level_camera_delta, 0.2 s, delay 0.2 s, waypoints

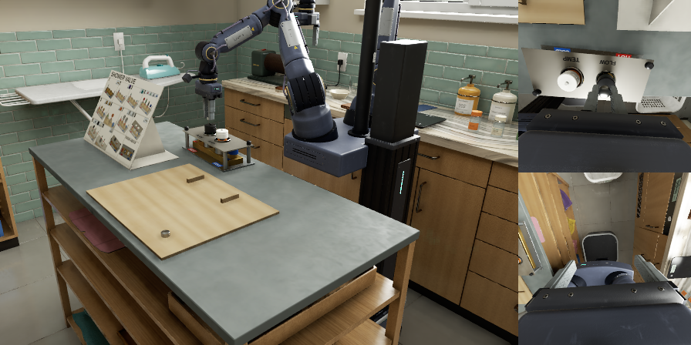R 189 197 1864, 0 100 0, 76 0 65, 110. L -175 417 1537, 0 100 0, -59 0 80, 21. Base. Camera 563, 0 38 92, 100 -1 0

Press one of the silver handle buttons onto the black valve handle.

R499500499500500500500 L502508506500501499490 B501500500
